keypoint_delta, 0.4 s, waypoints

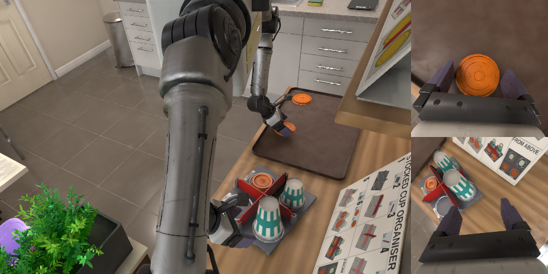R 12 686 432, 67 71 21, 30 0 -95, 78. L 253 868 1036, 67 74 0, 0 0 -100, 94. Base. Camera 896, -7 65 75, 99 11 0

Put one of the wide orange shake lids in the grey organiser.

R500500500 L510501500499500499499500499 B500500500
